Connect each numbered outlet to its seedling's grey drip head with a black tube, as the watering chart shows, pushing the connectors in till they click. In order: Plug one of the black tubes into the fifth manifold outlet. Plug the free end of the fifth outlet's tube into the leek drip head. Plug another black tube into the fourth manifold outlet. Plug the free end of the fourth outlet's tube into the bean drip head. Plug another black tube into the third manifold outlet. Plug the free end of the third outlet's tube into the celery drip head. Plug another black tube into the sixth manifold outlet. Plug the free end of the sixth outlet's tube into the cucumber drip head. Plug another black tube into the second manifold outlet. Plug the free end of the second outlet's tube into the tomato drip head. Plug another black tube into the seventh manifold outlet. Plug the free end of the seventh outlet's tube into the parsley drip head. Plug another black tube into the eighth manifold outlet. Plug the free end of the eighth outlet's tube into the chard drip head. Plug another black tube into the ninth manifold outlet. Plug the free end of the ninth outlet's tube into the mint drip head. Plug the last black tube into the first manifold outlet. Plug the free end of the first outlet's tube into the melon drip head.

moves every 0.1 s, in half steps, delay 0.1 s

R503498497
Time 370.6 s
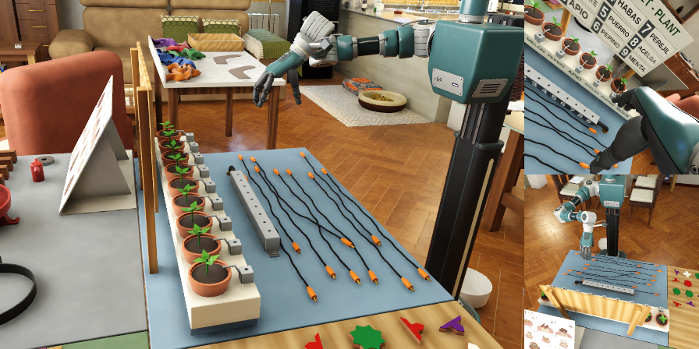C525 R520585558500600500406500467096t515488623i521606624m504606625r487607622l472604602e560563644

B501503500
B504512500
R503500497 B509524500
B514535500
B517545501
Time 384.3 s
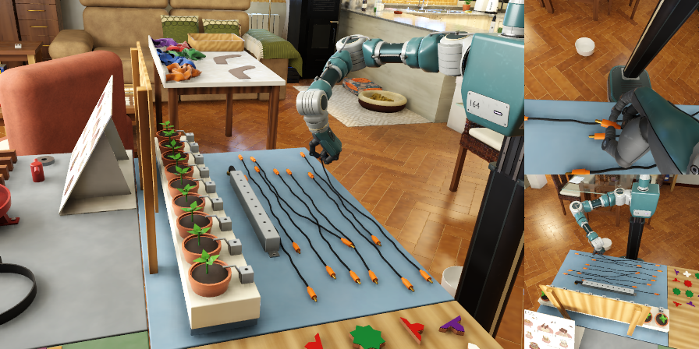C525 R555634575472590533593534484000t518535606i520556608m506544563r490542556l478542551e583559625

R475468469482524522500r499501499
R473472468482524522500
R472476466482524522500
R472478466482524522500
R472482466482524522500
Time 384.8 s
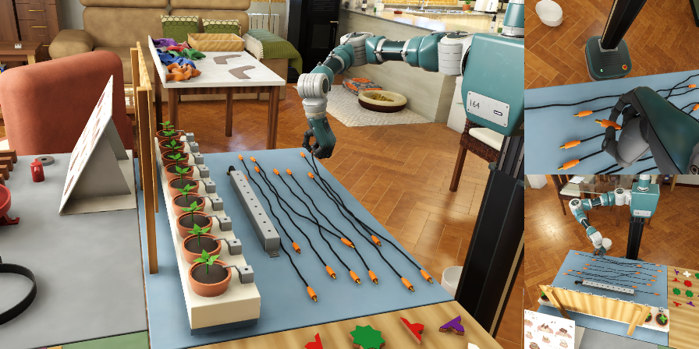C525 R546627566461588526577547458001t518535606i520556608m506545563r490542556l478542551e585557628

R471486465481524524500
R469490463481524524500t502509496i501491495r500501500
R469492463482524522500
R468496461482524522500t502511494i501489493e497500497
R468498461482524522500i500489493e497500497
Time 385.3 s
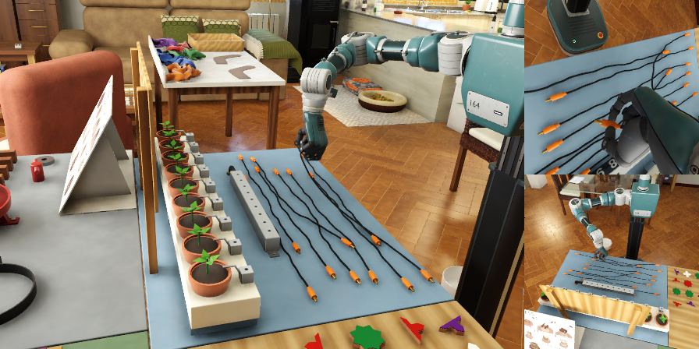C525 R537625556449583522555552434001t518535606i520556608m506545563r490543556l478542551e586557628

R468498461482524522500e495506494
R468500461482524522500t502513493i503488492e495510494
R468500461481524524500t502515492i503486491e495512494
R468498461481524524500t502517491i503484490e492512491
R470498460482522522500t503518489i504483488
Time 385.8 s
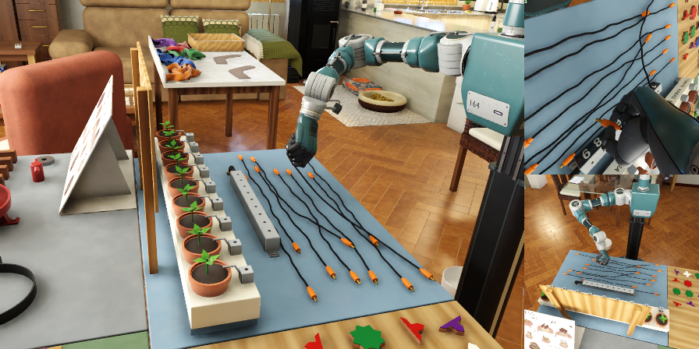C525 R527624546438575522527547416000t518535606i519556608m506545563r490543556l478542551e583559626

R468498459483522524500
R468498459483524524500t503520489i504481487
R468498461481524524500
R468498461481524524500
R468500461483524524500
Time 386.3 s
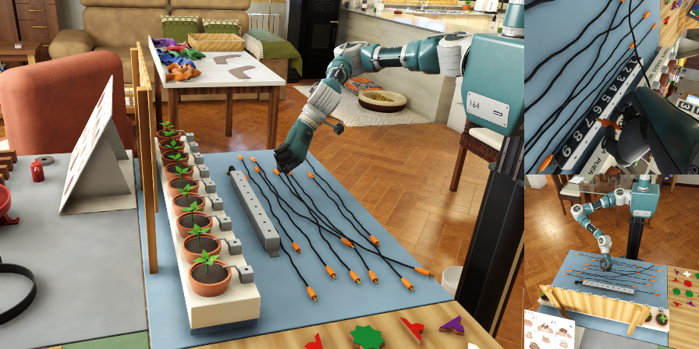C525 R518624535428565525498534406000t519536606i518556609m506545563r490543556l478542551e580566620

R467500460483524524500
R467500460482524522500
R467500460482524522500t502520487i505480485
R467500460483524524500
R468502461483524524500
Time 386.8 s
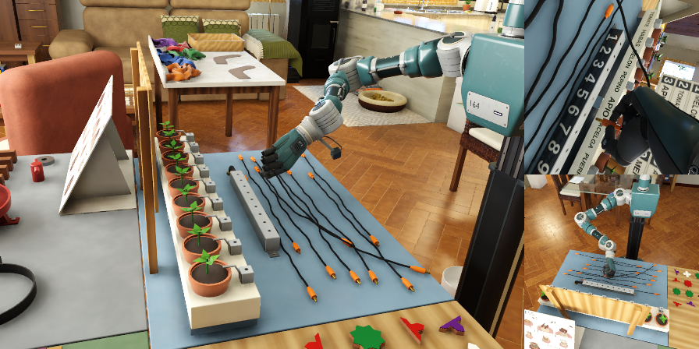C525 R508624525423555532472516405000t518536606i518556609m506545563r490543556l478542551e576578609

R472510463483524524500
R476518468482524522500
R484528477487520519500e503542459
R494538489491514515500
R500534497495508509500t501518489i504481487
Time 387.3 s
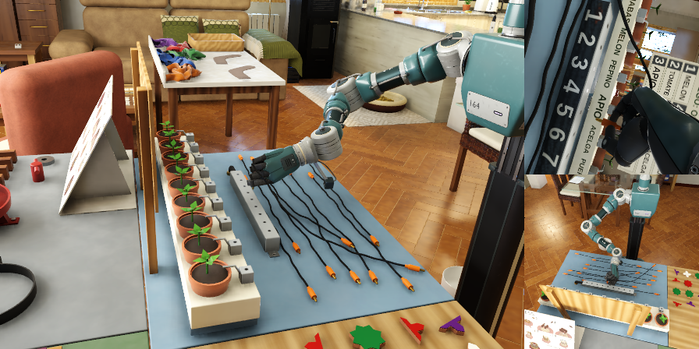C525 R502629518421546541453497412000t518536606i518556609m506545563r490543556l478542551e576590598

R503518500t501514492i503485491m500501499r500501499l500500499
Rt500509495i502489494
Rr500500499
hold
Rt501510495
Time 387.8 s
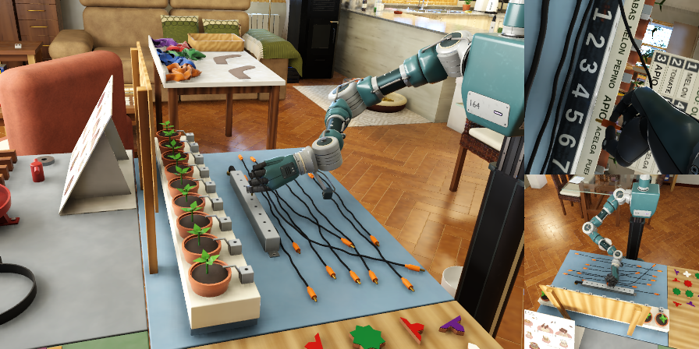C525 R502632519421545541452495413000t518535607i518556609m506546562r490543555l478542550e577592597

hold
hold
R503504497504500502500
R503508497508500501500
R503510497507500499500
R502510499506500501500
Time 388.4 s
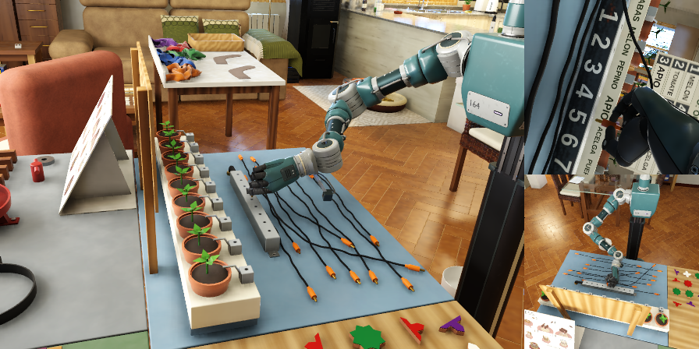C525 R502633518421544543452499412000t518535607i519556609m506546562r490543555l478542550e576593596

R502510499
R502508499
R503504497
Rt501511494i502488493m500500501r500500501l501500501
Rt502513493i503487492
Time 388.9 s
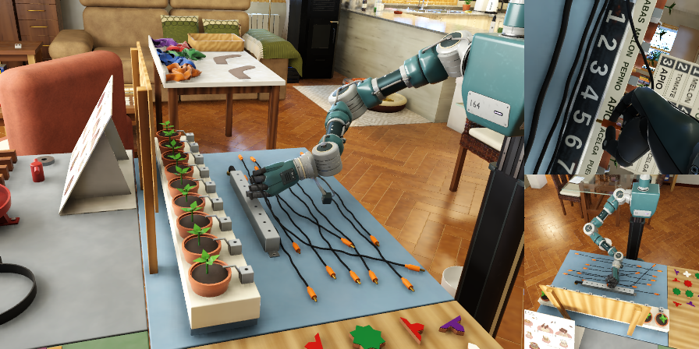C525 R502635518421543543452499412000t518535606i520556609m506546562r490543555l478542550e577593595

Rt501511495i501488493
Rt501513493i500486491
Rt502515492i502484490
Rt502517490i502482487
Rt502518489i502481486
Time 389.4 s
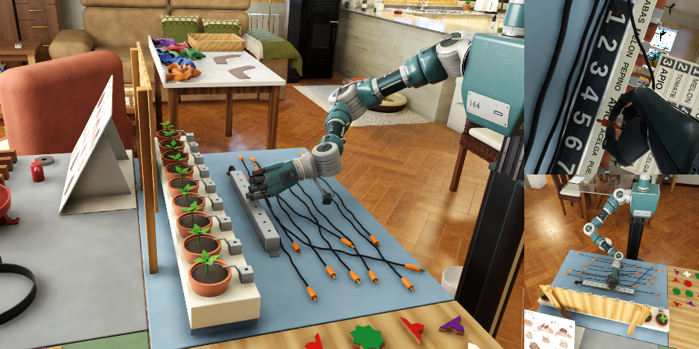C525 R502635518421543544452499412000t517536606i519556609m506546563r490543556l478542551e577593595

Rt503520487i504479485
Rt502518489i504481487
Rt503520487i505479485
hold
hold
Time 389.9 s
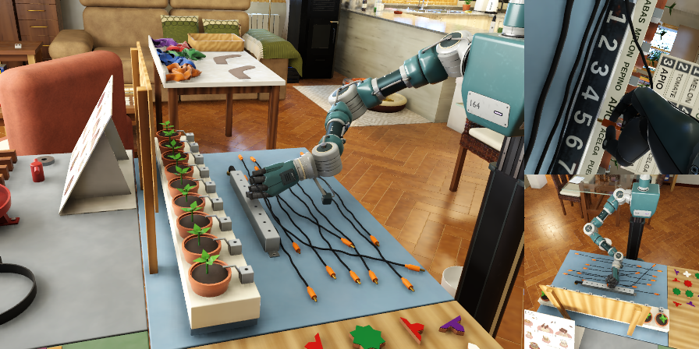C525 R502635518421543544452500413000t517536606i518556609m506546563r490543556l478542551e577593595

hold
R503504500
R504508502
R504512502500498500500
R505516503500494500500
R505514503502488499500
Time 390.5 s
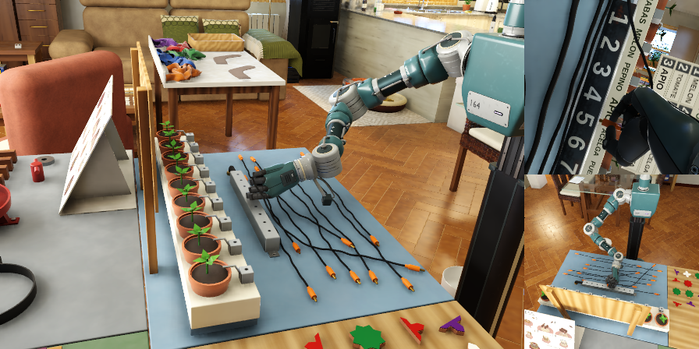C525 R502636518420543542453499412000t517536606i518556609m506546563r490543556l478542551e577594596

R507514505502482499500
R507516505502478499500
R507518505502476499500
R507518505502478499500
R507518505502482499500
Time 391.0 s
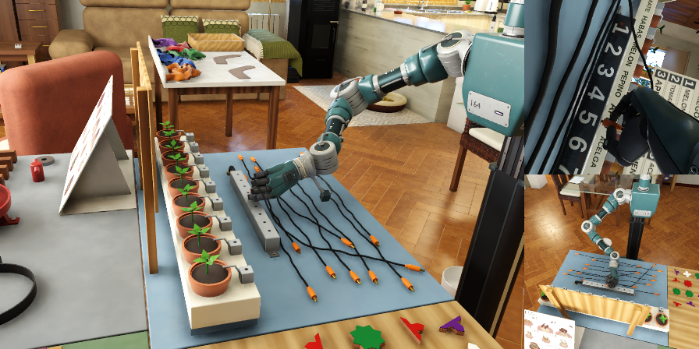C525 R502638518413542526470499405000t516536606i518556609m506546563r490543556l478542551e579591602

hold
hold
hold
R504504502t503518489i504481486m500499501
R502500499500500500500t502509495i502491493m500499505r500500503l501498502
R502498499t501497499i500504497m500499508r500496506l500499504
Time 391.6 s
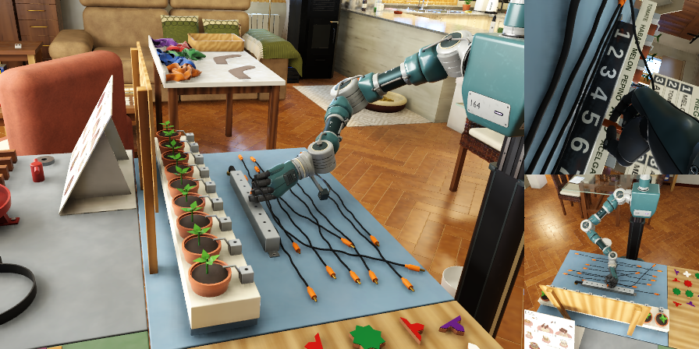C525 R502638518413543523474499403000t516536606i518556609m506545563r490543556l478542551e579590603

R504496499t501493501i499508499m500499509r500496507l500498505
R523486494t501492501i499508499r500498506e497490505
R543466486499500498500i499506500l500500502
R544434484495500488500t500498500i500502500m500500502l500500502
R537410488492502478500r500500502
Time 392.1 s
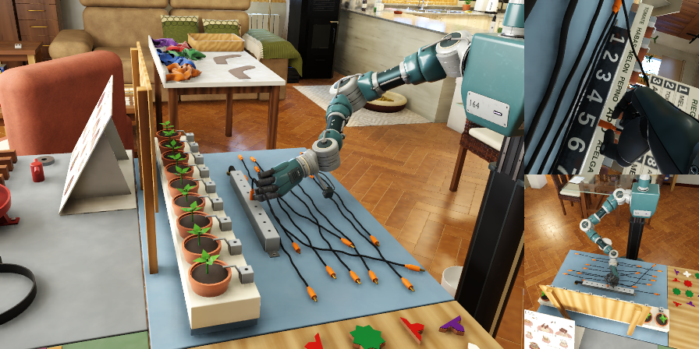C525 R508634516413544523474498403011t518529606i517565607m506544573r490540565l478540557e578587606

R530394489490502472500t500501500i500499500l501500502
R531396487489502468500
R537406479488502463500
R548424471488502463500e475450492
R562448459488502463500l500499501
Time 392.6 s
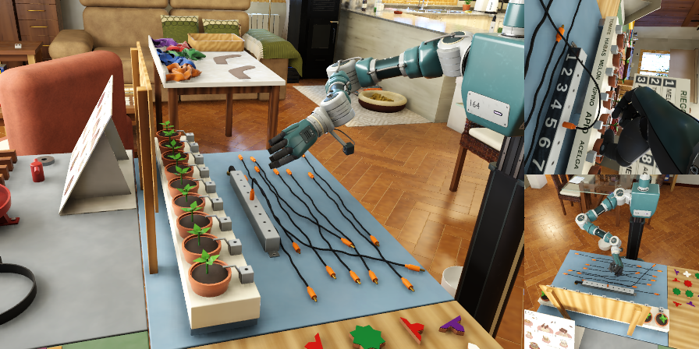C525 R517609513430569518472497404010t518529606i517565608m506543574r490540566l479540559e572572607

R575470449488502463500
R582490443488504466500
R584500438489504468500
R587508439489502468500
R587510439489502468500
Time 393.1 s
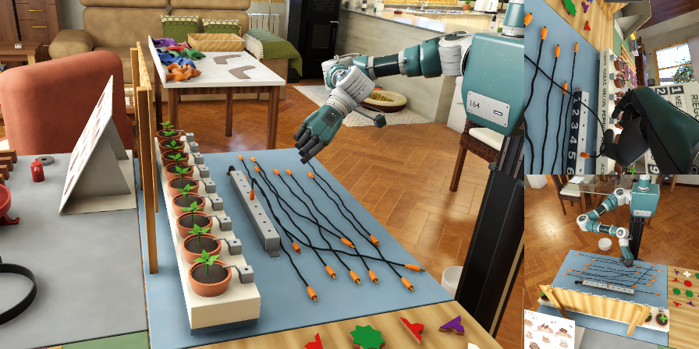C525 R539605499455589511468496405010t518530606i517565608m506543574r490540566l479539560e567574597

R585516440489502468500e489520452
R584520438489502468500
R583528440489502468500
R582536443489502468500
R578546446489502468500
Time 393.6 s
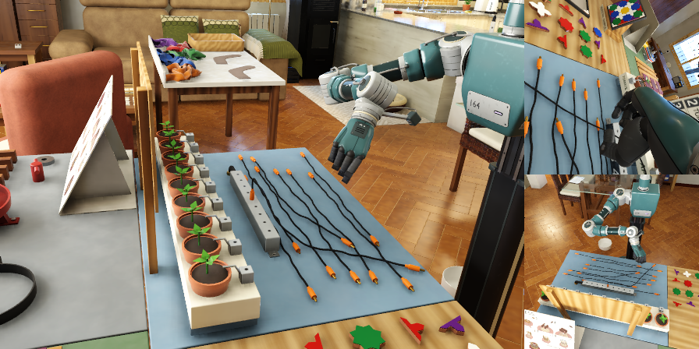C525 R562611483484599503466497406010t518530606i517565608m506543574r490540566l479539560e566582583

R575554449489502468500
R573558447489502468500
R573558447487502469500
R572560449487502469500
R570564453487502469500
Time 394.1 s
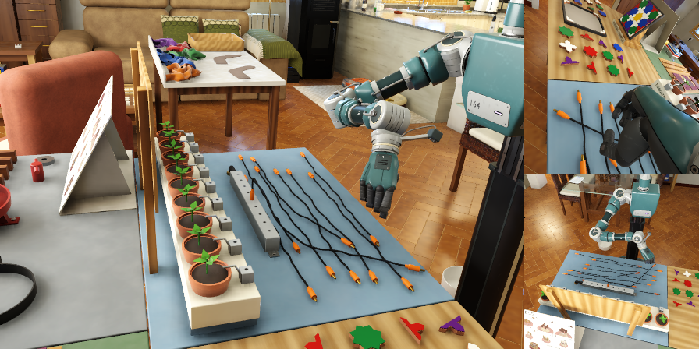C525 R583626469514599493463498407010t518530606i517565608m506543574r490540566l479539560e573597575

R561570460489502470500e535548486
R547572469491502474500
R526564481492502481500
R511552494495500488500
R503530500
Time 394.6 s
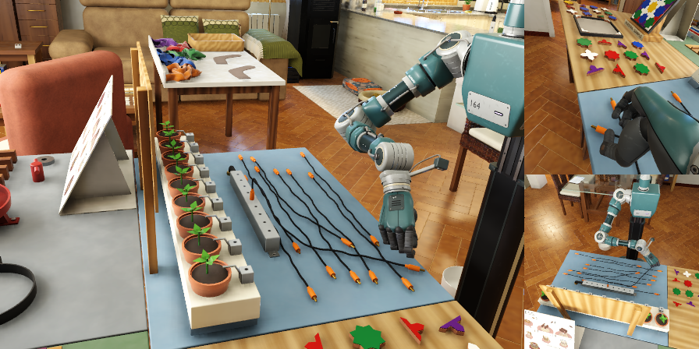C525 R596643460536592485461500408010t518530606i518565608m506543574r490540566l479539560e581607573

hold
hold
hold
R503510497
R503520495
R505524493
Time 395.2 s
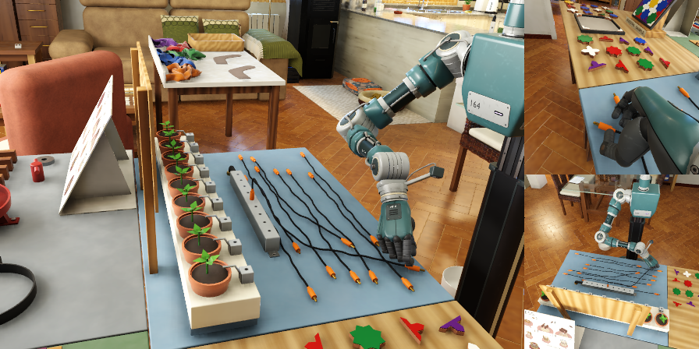C525 R596647460537591485462500408010t518530606i518565608m506543574r490540566l479539560e582608573

R503524495
R503522497
R503516500
R502508499
R502504499
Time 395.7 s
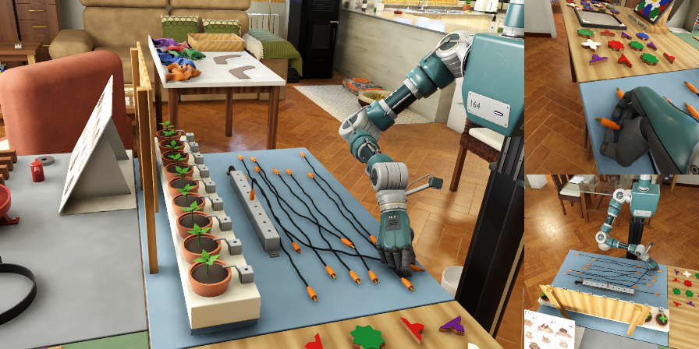C525 R596652459537591484462500408009t518530606i518565608m506543574r490540566l479539560e584609573

hold
Rt499500500
Rt499502500i500498500
Rt499505500i500496500
hold
Ri501496500
R503504500500500500500i501496501
Ri501496501
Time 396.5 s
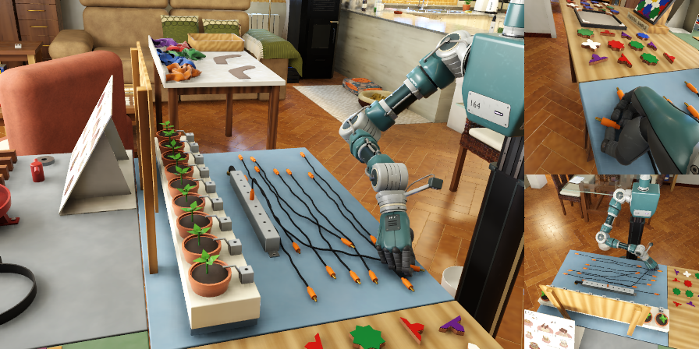C525 R596652459537591484462500408003t518534606i518560607m506543574r490540566l479539560e584609573

Rt500502500i500495500
Rt500501499i500497498
Rt501509495i501491494m500500497r500500498l500501498
Rt502516491i503486490r500500497l501500497
R501498502t502519490i504483490m500500497r500500497l501501497
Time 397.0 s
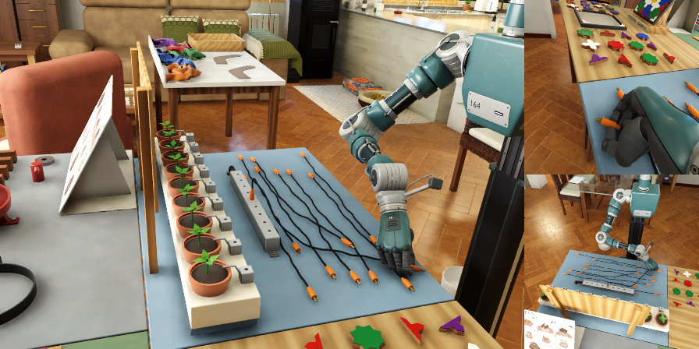C525 R596652459538591484462500408000t518535605i519556606m506544573r490540565l479539559e584610573

R495472504501500504500m500500497r500500497l501501497
R485446510503500510500t502516491i503484491m500500497r500500497
R464428525506500516500t502514493i503486492m500500497r500500497l500500498
R445426540509500521500t501512494i502488493m500500497r500500497l500500498
R439424548509500524500t502514492i503487491m500500497r500500497l500500498
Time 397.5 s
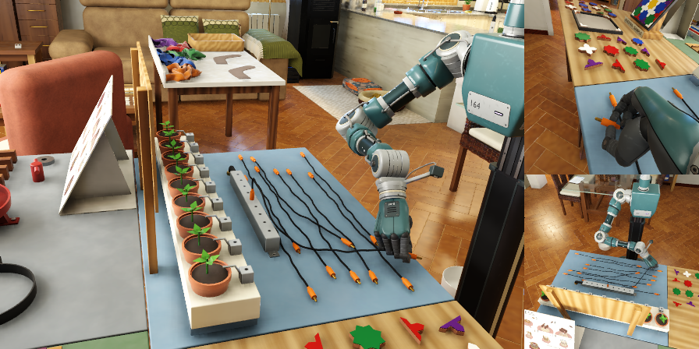C525 R590641464529595487462499408000t518536606i519556608m507544568r490540561l479540555e578603576

R436426548509500524500t502516490i502485489m500500497r500501497l500501498e459440532
R436426548509500524500t503518489i501484489m500500497l500501498
R436426548511500522500t503518488i503483488
R437426549511500522500t503518489m500501498r500501499l500501499
R437426549509498524500l500501499
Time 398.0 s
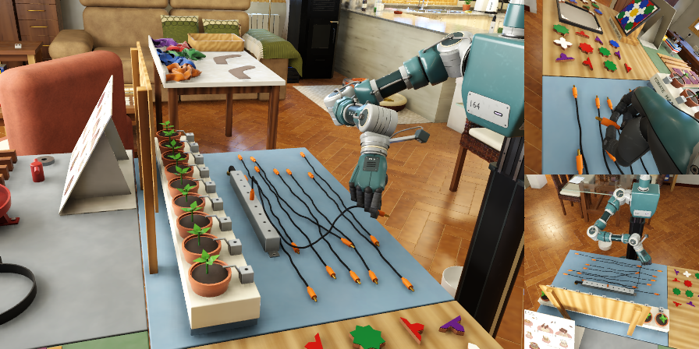C525 R571621477508600495462498408000t518536606i519556607m507544564r490540557l478541552e569587585

R436426548509498524500t502516490i503484490m500501499r499501499
R436426548510500525500t501512493i502488493m500501499r499501499
R436426548510500525500t501507496i501492496r500501499l500500499
R436428548509500524500r500501499
R434428549509500524500t501508496r500502499
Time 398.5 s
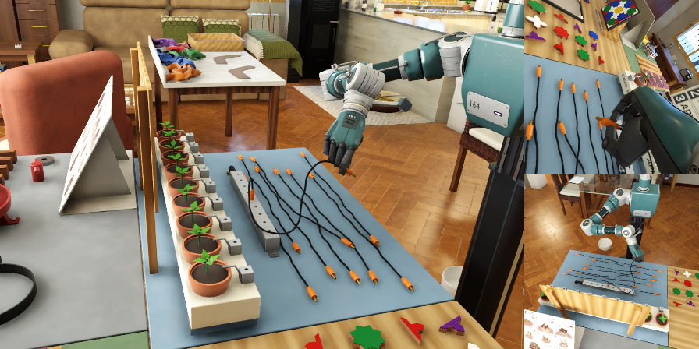C525 R552602491485599503463497407000t518535606i519556608m507545562r490542556l478542551e565573593

R435430551511500522500
R432434553510500525500e504454536
R428442554510500525500e508460538
R425452557510500525500e511468535
R422462559510500525500e515478537
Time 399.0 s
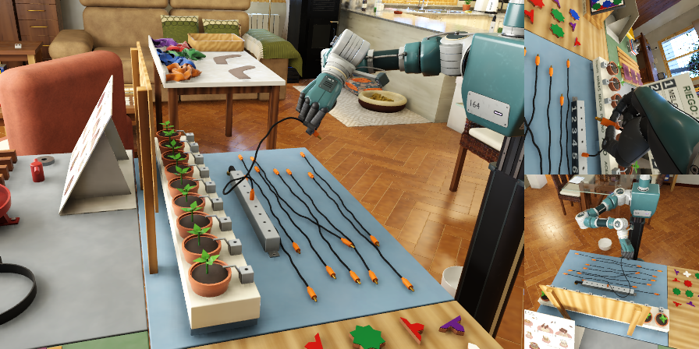C525 R532585505464593511464497407000t518535606i519556608m507546562r490544555l478542550e566562602

R419472562509500526500t501509495i502491495l500500501e519484539
R417482563509500526500t501511494i502490494
R416492564510500525500t501513493i502488492
R416500564510500525500t502515492i503486491
R414506566509500524500t502517490i503484489
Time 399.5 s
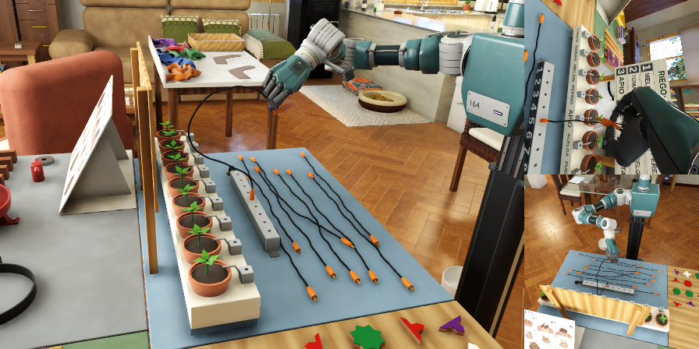C525 R508579522444581518465497407000t518536606i520556608m507546562r490544555l478542551e571560611

R414508566508500525500t503519489i502483488
R414506566509500526500t503518489
R416506564510500525500
R416508564510500525500
R417516563509500526500
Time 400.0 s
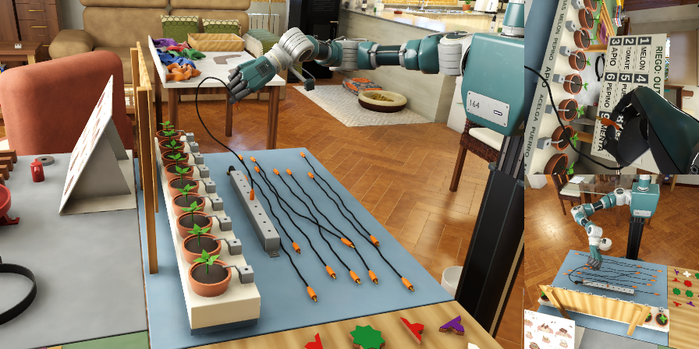C525 R483581540428565524466496406000t518536606i519556608m507546562r490544555l478542551e575561616

R423534561510500528500
R431554554511500530500
R449582539511500530500
R470600520510500528500
R491608505509498526500
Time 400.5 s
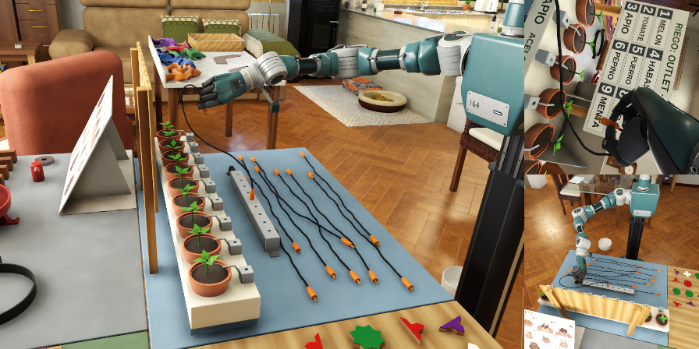C525 R464594554414542529466497406000t518536606i519556608m507546562r490544555l478542551e577572614

R502604499508498522500
R506586498506500516500
R506562498505500512500t502516490i503484489
R504532499504500507500t502514492i503486491
Rt501513493i502488492l501500500
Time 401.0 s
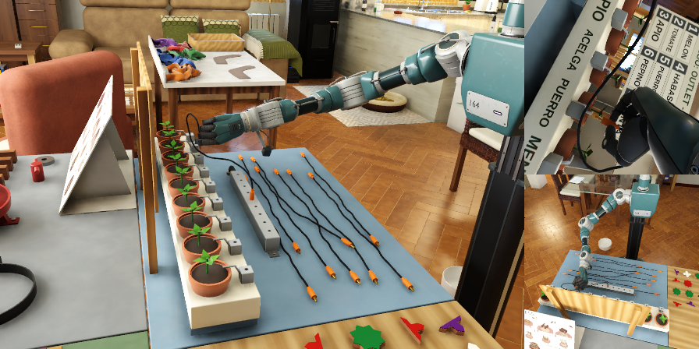C525 R463616555409527530468496405000t518536606i519556608m507546562r490544555l478542551e583592608

Rt501508496i502492495
hold
hold
Rt501508496
hold
R503496497
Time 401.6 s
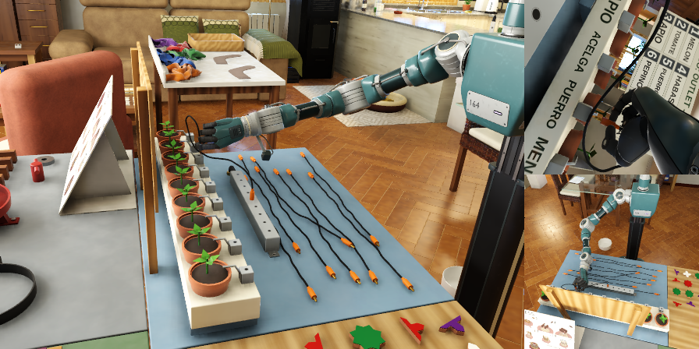C525 R463617555408526530468496405000t518536606i520556608m507546562r490544555l478542551e583592608

hold
R503498497
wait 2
R503502497503500497500
R503506497505500493500
R502508499505500493500
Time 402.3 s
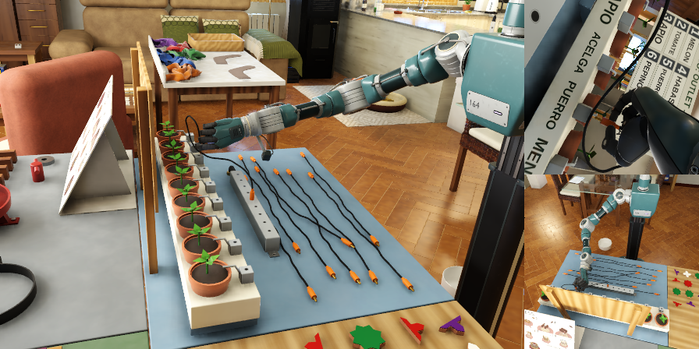C525 R463617554409527531468498405000t518536606i520556608m507546562r490544555l478542551e582590608

R503510500
R503510500
R503506500
hold
Rt502510495i501490494
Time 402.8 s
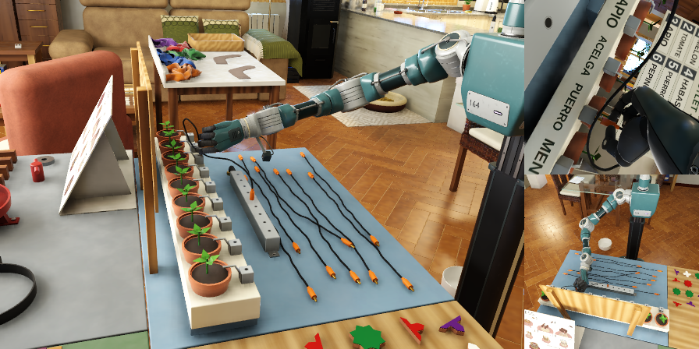C525 R463619554409529531468500405000t518536606i520556608m507546562r490544555l478542551e582590607

R502502499t502512494i501488493
Rt502514492i501487491
Rt503516491i502485490
Rt503517490i501483489
R504502499t504518489i503483488
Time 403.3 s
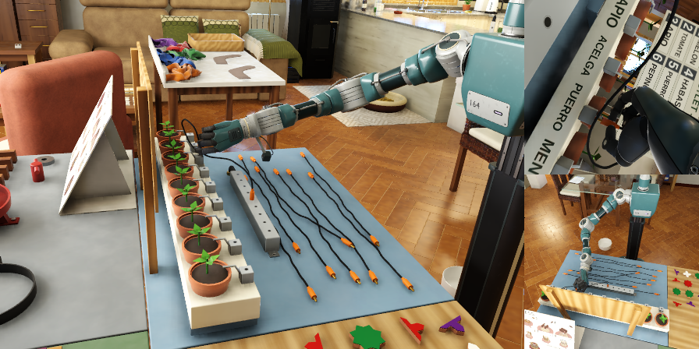C525 R463619554409529531468500405000t518536606i519556608m507546562r490544555l478542551e582590607

Rt503518489
hold
hold
R503506497
R504512499
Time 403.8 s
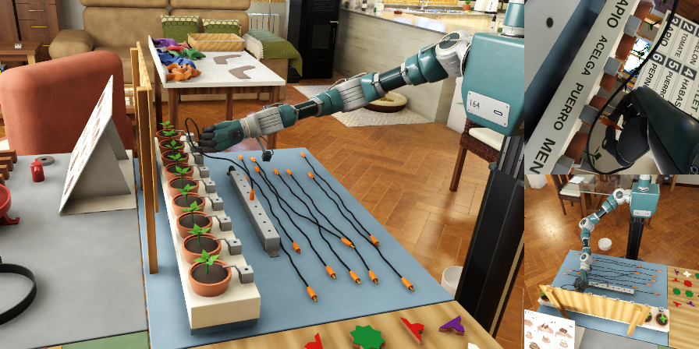C525 R463619555409529531468500405000t518536606i519556608m507546562r490544555l478542551e582590607

R504516499
R504520499499496498500
R506522501500488497500
R504524502502480499500
R503526503502478499500
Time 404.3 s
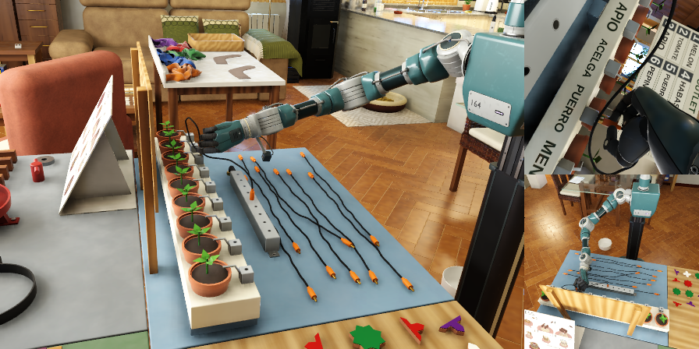C525 R463620554407529523475500403000t516536605i518556608m507546562r490544555l478542551e581588609

R504526502502478499500
R505528503502480499500
R504528502502482499500
R504526502
hold
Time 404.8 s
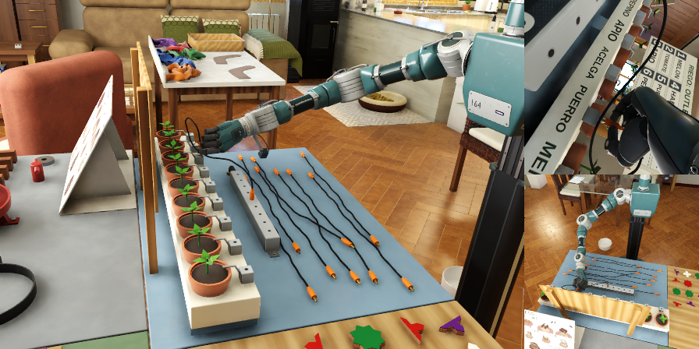C525 R463621554404528509491499400000t515537605i518557608m507546562r490544555l478542551e580583611

hold
hold
R503522503503504497500
R503522503503510497500
R503522500502514499500
